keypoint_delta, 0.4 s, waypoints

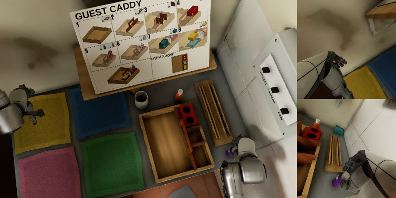R 369 1141 188, 0 100 0, 28 1 96, 29, tips 15 30 134, 25 74 135, 6 76 135, -11 76 132. L -429 983 324, 0 100 0, 32 0 -95, 104, tips 9 10 133, 25 -112 135, 6 -113 135, -11 -113 131. Base. Camera 2083, 1 94 34, 100 -1 0

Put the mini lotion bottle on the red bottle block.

R501501500498501496501501505t500499500i500497500m500498500r500497500 L500500500500500501500500501
